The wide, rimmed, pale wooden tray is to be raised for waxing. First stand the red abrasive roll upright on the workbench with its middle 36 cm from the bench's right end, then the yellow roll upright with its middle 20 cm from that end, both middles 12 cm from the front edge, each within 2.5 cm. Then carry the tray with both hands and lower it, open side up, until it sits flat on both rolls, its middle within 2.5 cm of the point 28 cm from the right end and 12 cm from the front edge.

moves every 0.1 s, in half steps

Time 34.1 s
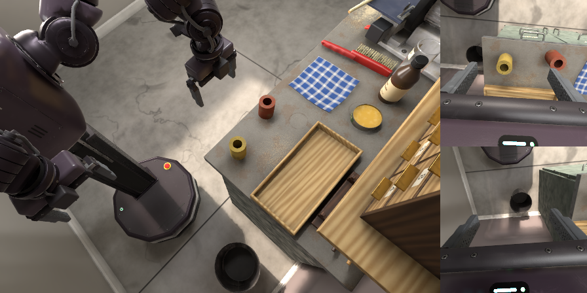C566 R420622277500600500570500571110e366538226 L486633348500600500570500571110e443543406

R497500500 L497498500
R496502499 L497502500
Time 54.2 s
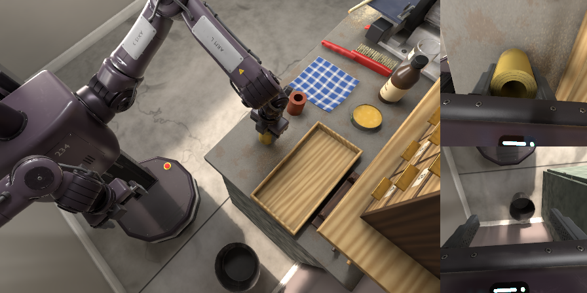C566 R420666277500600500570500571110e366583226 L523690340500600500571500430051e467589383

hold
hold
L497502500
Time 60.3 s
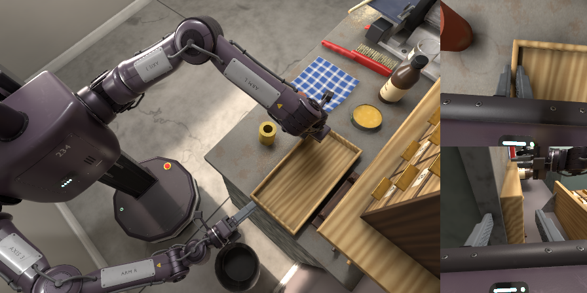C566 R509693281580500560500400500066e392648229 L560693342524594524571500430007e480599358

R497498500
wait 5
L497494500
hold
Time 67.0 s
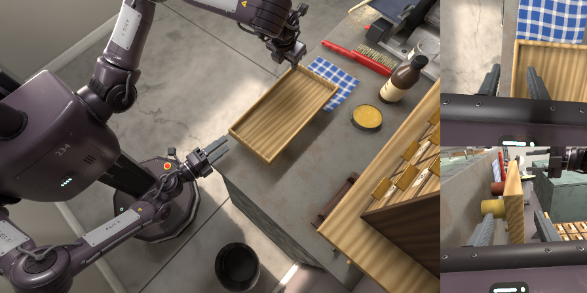C566 R489674328580500560500400500062e399624238 L542661390524594525571500430040e452582393

R455500470e492468494 L464456506
R471500482e495480496 L474480506
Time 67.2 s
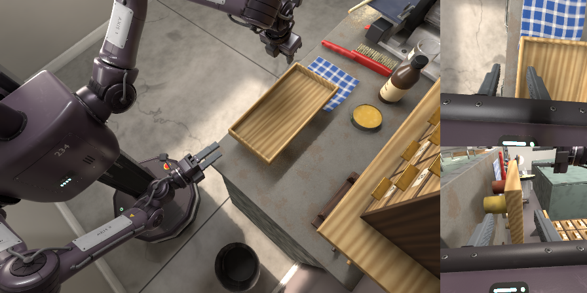C566 R482674323580500560500400500062e398620237 L537653390525594524571500430040e448580394

R489500492e498492499 L486494502
R497498498e502498504
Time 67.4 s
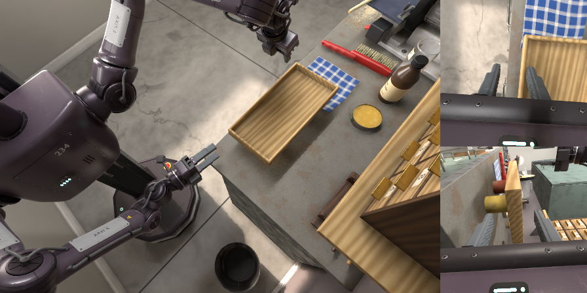C566 R481674322580500560500400500062e398618237 L536653391524594524571500430040e447580395

hold
hold
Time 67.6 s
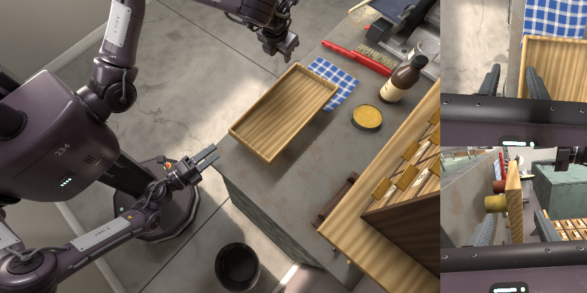C566 R481674322580500560500400500062e398618237 L536653391524594524571500430040e447580395

L494496501
hold
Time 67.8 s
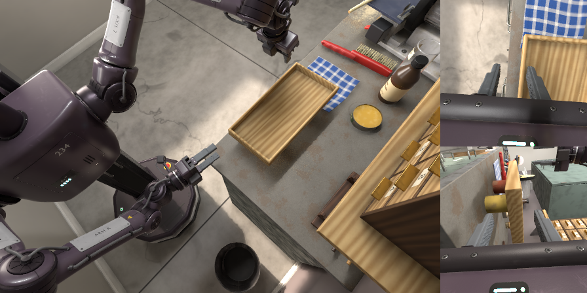C566 R481674322580500560500400500062e398618237 L536653391524594524571500430040e447579395

L497498500
hold
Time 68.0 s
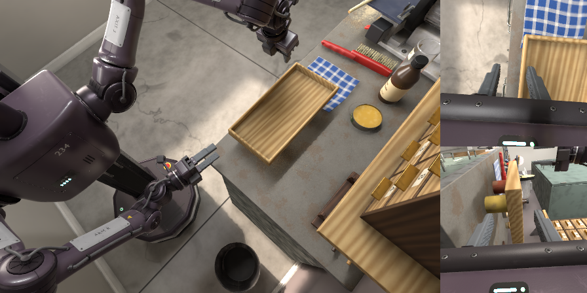C566 R481674322580500560500400500062e398618237 L536653391524594524571500430040e447579395

hold
hold
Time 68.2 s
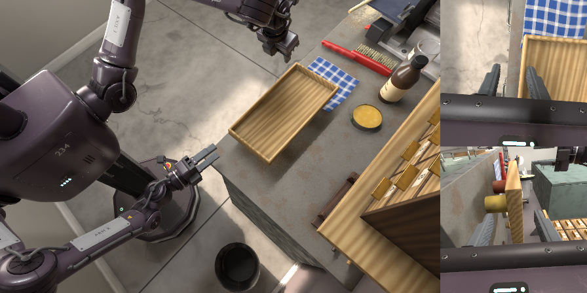C566 R481674322580500560500400500062e398618237 L536653391524594524571500430040e447580395

hold
hold
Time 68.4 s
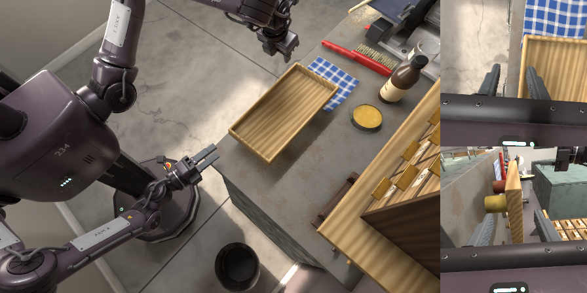C566 R481674322580500560500400500062e398618237 L536653391524594524571500430040e447580395

hold
hold
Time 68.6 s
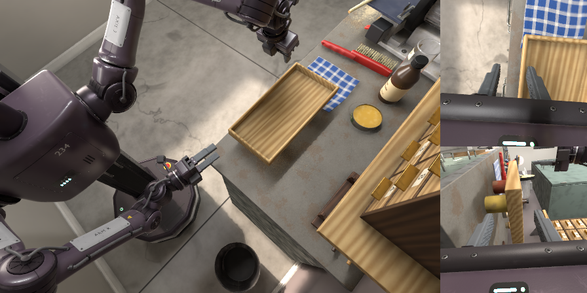C566 R481674322580500560500400500062e398618237 L536653391524594524571500430040e447580395

hold
hold
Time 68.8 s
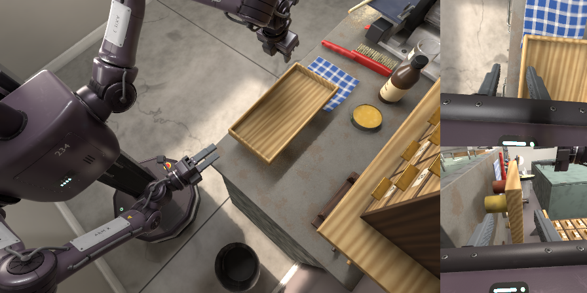C566 R481674322580500560500400500062e398618237 L536653391524594524571500430040e447580395

done
